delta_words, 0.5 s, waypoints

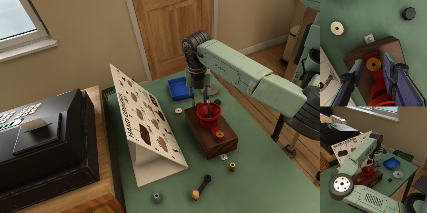R 59 556 582, 0 100 0, 100 0 -6, 34. Base. Camera 672, -12 69 72, 98 17 0

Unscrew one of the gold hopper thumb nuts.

R right 1 down 8 near 1 tipaway 0 close 34
